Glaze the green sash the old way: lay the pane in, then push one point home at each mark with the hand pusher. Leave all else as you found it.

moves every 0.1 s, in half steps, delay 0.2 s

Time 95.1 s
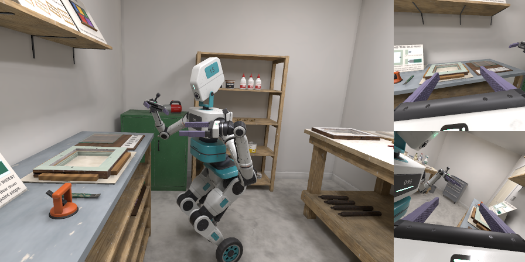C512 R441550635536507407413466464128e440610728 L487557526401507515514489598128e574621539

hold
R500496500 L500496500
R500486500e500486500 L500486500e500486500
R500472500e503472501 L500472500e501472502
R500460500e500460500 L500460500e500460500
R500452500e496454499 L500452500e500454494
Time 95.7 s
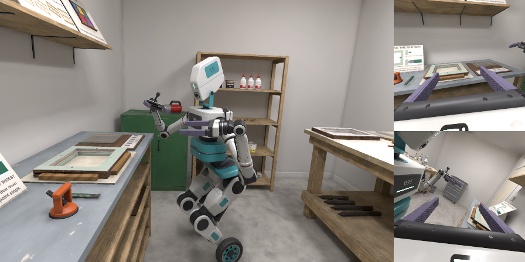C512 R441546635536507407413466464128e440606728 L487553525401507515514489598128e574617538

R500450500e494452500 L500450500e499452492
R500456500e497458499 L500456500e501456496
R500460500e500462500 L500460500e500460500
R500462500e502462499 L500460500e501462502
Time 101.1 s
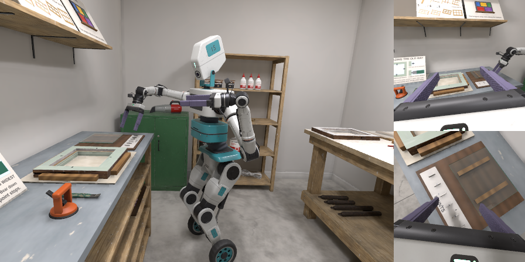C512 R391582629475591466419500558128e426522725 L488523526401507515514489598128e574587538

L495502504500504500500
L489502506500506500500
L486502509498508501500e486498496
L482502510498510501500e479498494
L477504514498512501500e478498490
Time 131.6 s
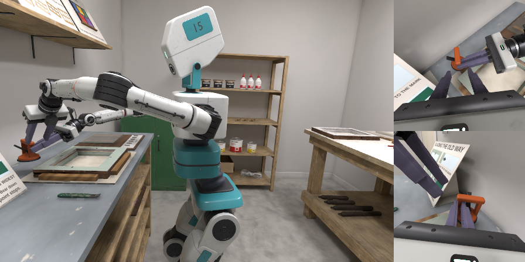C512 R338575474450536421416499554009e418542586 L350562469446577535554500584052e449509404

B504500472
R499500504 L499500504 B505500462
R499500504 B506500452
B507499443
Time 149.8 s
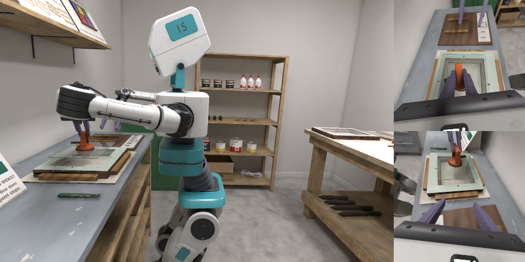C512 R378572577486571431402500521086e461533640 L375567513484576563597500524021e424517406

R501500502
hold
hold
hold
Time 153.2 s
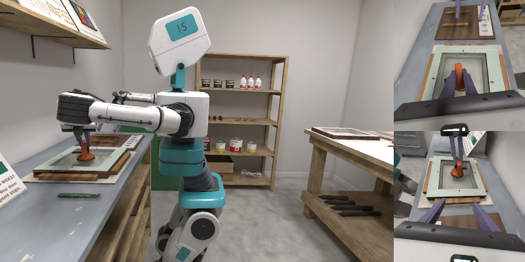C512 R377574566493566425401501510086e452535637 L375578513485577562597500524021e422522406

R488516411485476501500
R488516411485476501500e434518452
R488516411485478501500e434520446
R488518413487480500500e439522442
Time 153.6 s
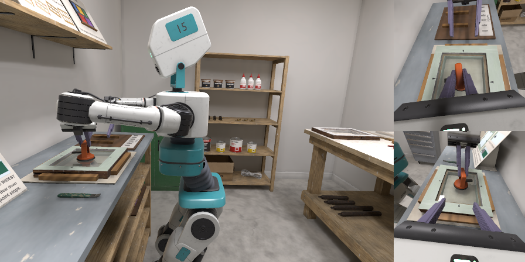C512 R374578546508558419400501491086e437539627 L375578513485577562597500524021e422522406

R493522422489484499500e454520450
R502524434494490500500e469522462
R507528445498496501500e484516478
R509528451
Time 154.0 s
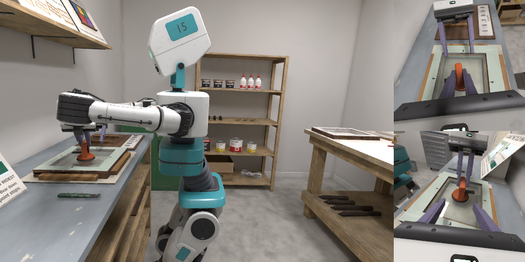C512 R373583528520550416403501477086e426544616 L375578513485576563597500524021e422521406

R508524461
R506518473
R506514479
R503512484
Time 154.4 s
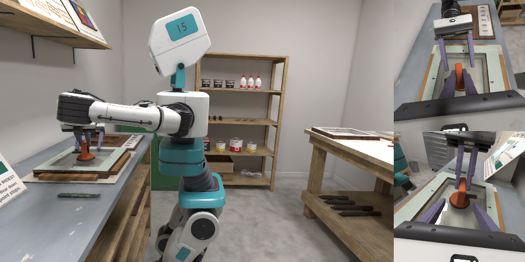C512 R375588518521550416403500476086e424546613 L375578513485577562597500524021e422522406

R505508482
R506502479
R505498482
R504494486500500500496
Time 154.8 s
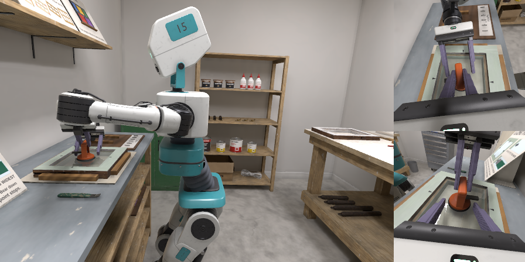C512 R376590514521550416403500476086e424547612 L375578513485577563597500524021e422522406

R502486487
R503480489498498501491
R503478491
R504474492
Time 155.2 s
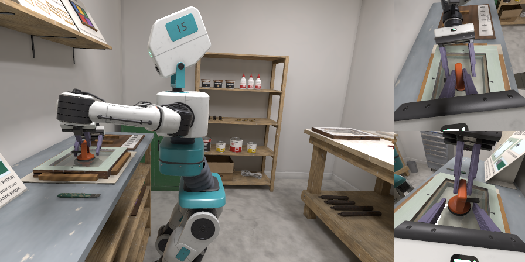C512 R376589512520551416403501477078e423546611 L376578513485577562597500524021e423521405

R503472495
R501474497
R500482500
hold
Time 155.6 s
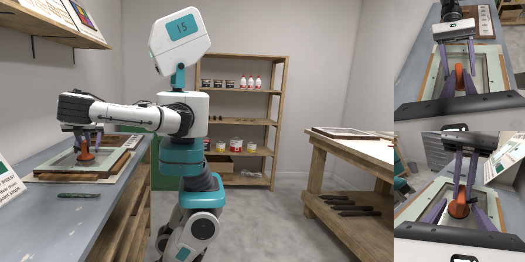C512 R376584511521550416403501476077e423545611 L376578513484577562597500525021e423521405

R499494498
hold
hold
R495490525
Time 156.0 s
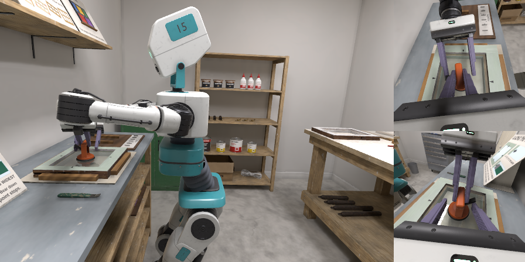C512 R376583511521550416403501476078e423544611 L376578513484577562597500524021e423521405

R488482554
R482478586
R485482602502504499460
R498492595509524495460e554478562 L501492502
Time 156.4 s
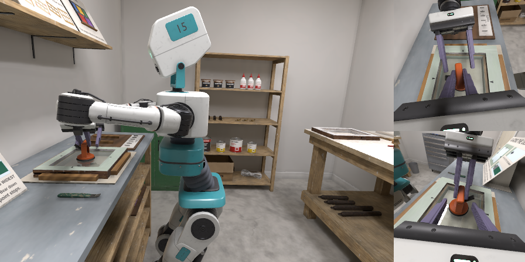C512 R374580522521550416403500476077e425543615 L376578513485576563597499524021e422522406

R512504582515544489460e581472581 L500478500
R523508577518554486460e598472582 L502446493
R527510577518554486470e603470571 L504428480
R529510577519554487500e600476556 L513450449501502502500
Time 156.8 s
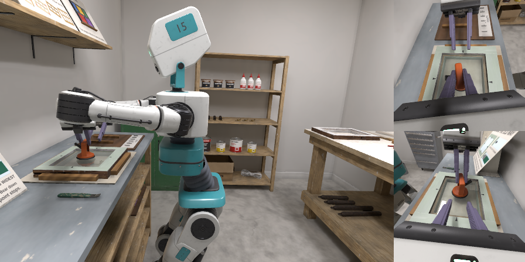C512 R376579541501558418400508505037e442538631 L376573513485577562597500524021e423519405

R530510579520554485500 L524480419501506502500
R530512579520554485500 L529496402502506499500
R531512580520554485500 L528500398499506498500
R531512582518554486500 L526500399499506498500e564518439
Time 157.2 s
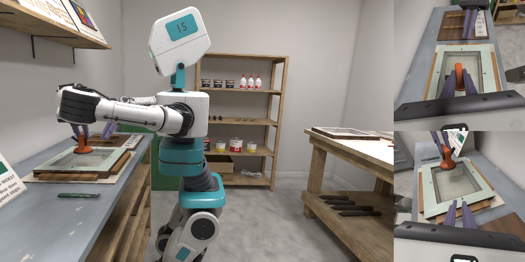C512 R382582559475570433413514547016e464533641 L380566497486576563598501522021e433520393

R534510584518554486500 L528500398500506500500e570514443
R534510584520556485500 L528500398500506500500
R534510584520556485500 L528500398499506498500
R536512585520556485500 L528502398499506498500
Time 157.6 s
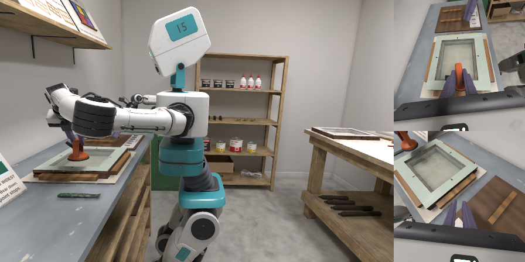C512 R389584577460582459442512580016e481534644 L387566474488576564598501517021e448524380

R538512584520554485500 L528502398500506500500
R535518575517548486500 L528500398500506500500
R528526560513538487500 L528500398499506498500
R516536535508522491500 L526500399497506499500
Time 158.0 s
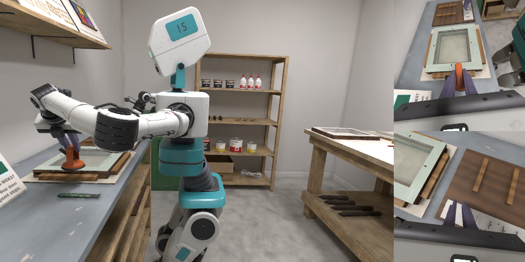C512 R397587595457590488479503598016e489534644 L393566452491576564599501513021e464529373

R506536511 L526500399
R502524499502500499500 L527500396500504500500
L526504401500506500500
L521524422499506498500
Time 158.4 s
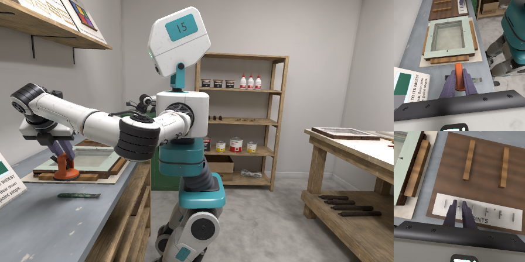C512 R399593600459591495489500599016e489534644 L399566429493576564600500510021e475531370

L514546445
L507558470
L503554489
L499532498
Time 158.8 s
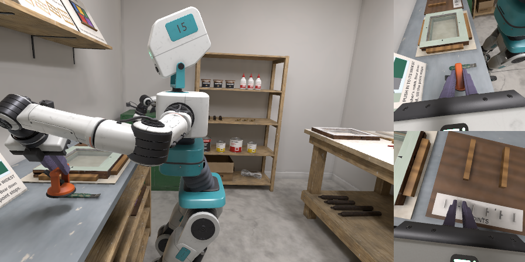C512 R399593600459591495489500599016e489534644 L403575416496576564600500507021e480533369

hold
hold
hold
hold
hold
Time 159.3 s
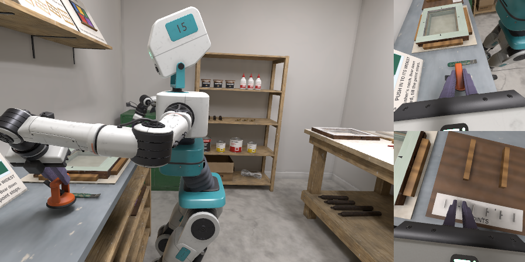C512 R399593600460591495489500599016e489534644 L403579416496577564600500507021e480533369

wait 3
R499506503500514500500
R499514504500526500500
R501516502500522500500
R501514502500510500500
R501510502
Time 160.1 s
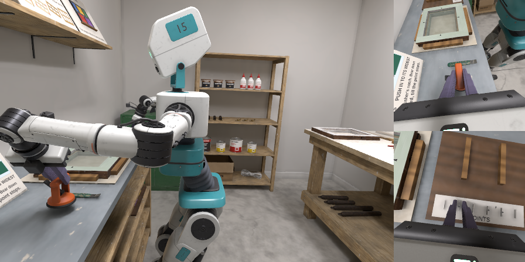C512 R399595600459591500500500600016e487534644 L403579416496577564600500507021e480533369

R500504500500502500500
hold
hold
hold
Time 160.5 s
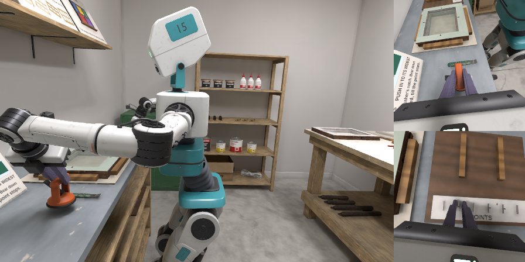C512 R399597600459591502504500600016e487534644 L403579416496577564600500507021e480533369

R500500500500498500493
hold
hold
hold
R501500502500500500497
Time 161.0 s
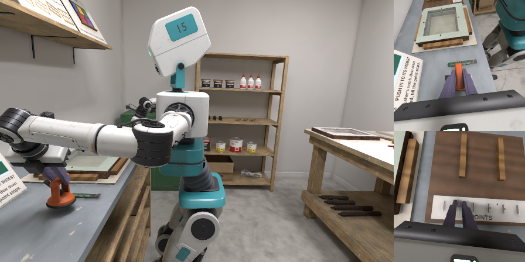C512 R399597600459591501503500600009e487534644 L403579416496577564600500507021e480533369

hold
R500498500
R500494500
R500488500
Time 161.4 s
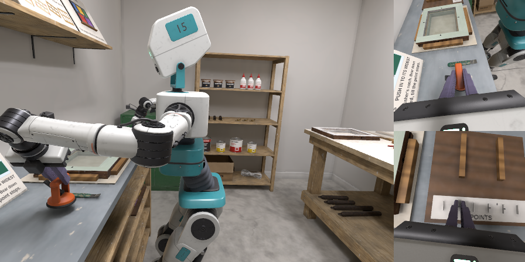C512 R399597600459591501503500600009e487534644 L403579416496577564600500507021e480533369

R500482500
R500484500
R500492500
hold
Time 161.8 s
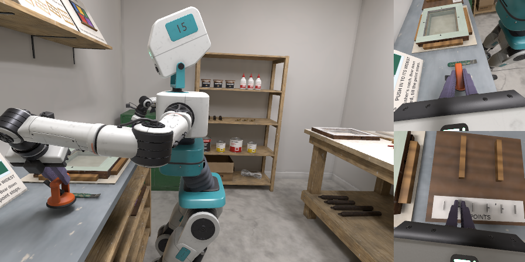C512 R399594600459591501503500600009e487534644 L403579416496577564600500507021e480533369

hold
R500482500 L500516500
R498466494 L500530500
R494466470 L502530499
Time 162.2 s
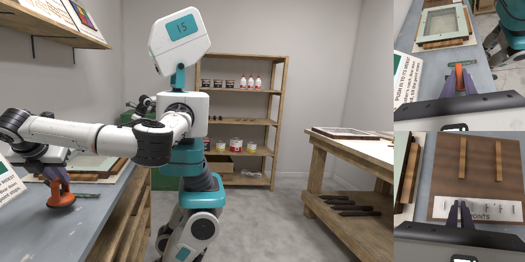C512 R399593600459591501503500600009e487534644 L403579416496577564600500507021e480534369

R488474443 L500522500501500502500
R482484420 L500516500
R478494406500498500500e396484484 L500512500500500500510e502502499
R478498402e390478473 L500506500500500500508e498500501
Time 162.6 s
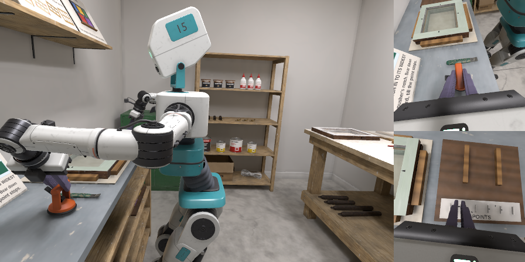C512 R397586592459591501503500600009e474533644 L403586416495576564600500507021e481534369

R478498402500498500500e389480463 L500502500e498498501
R480502399e390484452
R478500400498498501500e398486445
R478498400498496501500e402488433
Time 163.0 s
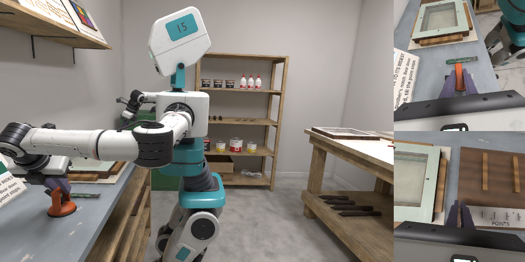C512 R393586570459591501502500600009e449529635 L403587416495576564600500507029e481534369

R480498401e408488425
R480500399e418486422
R478500400500498500500 L500498500
R478498400500496500500 L501488497
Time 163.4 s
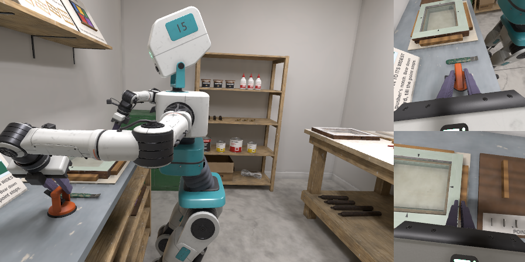C512 R388585547460591500500500600009e428525618 L403587416495576564600501507029e481534369

R478498400 L500474494
R478498402498498501500 L501460491
R478498402498496501500 L499450492
R478498400 L499446490
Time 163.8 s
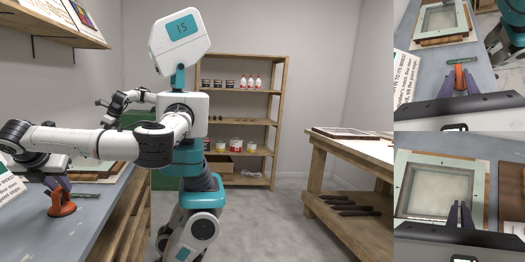C512 R383585525460592500499499600009e415524597 L403583415495577564600501507029e481534369

R478498400 L501446489
R478498400499498503500e483494409 L501456491
R479500404499496503500e490494411 L500468494
R481508418 L499484498
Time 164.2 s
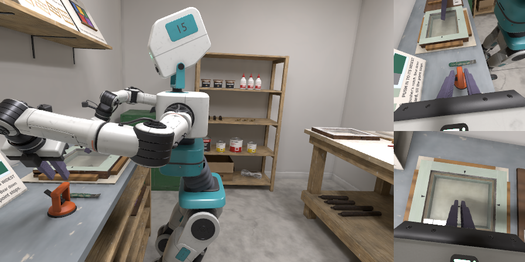C512 R379585503460592499497500600009e409524575 L403571413495577564600501507029e480533369

R486518437498498501500 L500496500
R491524465
R497526490
R498520501
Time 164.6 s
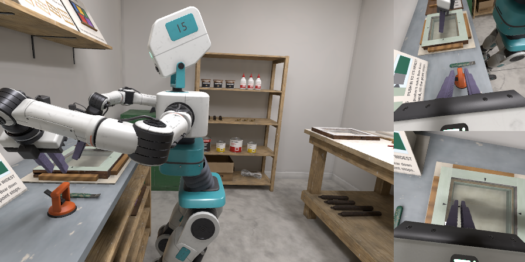C512 R375588486460592499496500600009e409525562 L403568412495576564600500507029e480532369

R499516503 L500500500
R498512501
R500510500
hold
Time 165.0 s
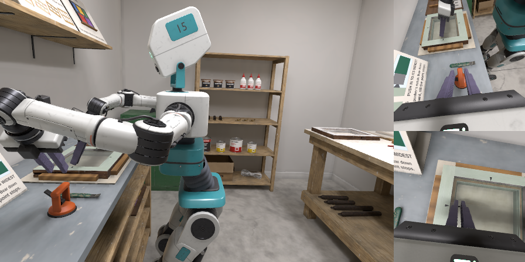C512 R375592486460591498495500600009e408527562 L403568413495576564600500507029e480532369

hold
hold
R500502500500500500507
hold
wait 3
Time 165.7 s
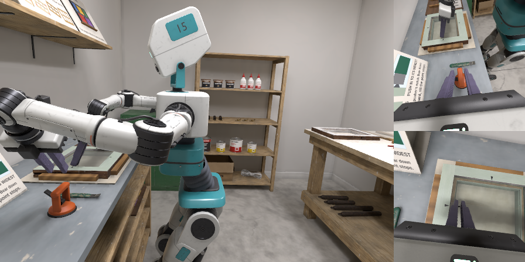C512 R375593486459591498496500600009e408528562 L403568413495576564600500507029e480532369

hold
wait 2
R499484503
R500466506
R505464528
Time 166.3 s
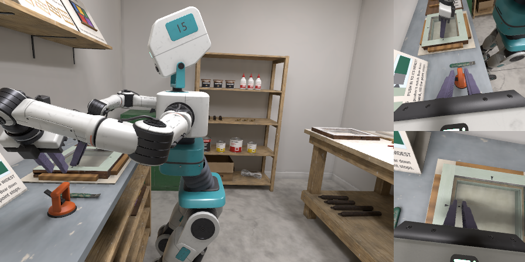C512 R375592486460591498495500600016e408527562 L403568413495576564600500507029e480532369

R512474557499500498500
R514486582501500496500
R517496596
R520502599
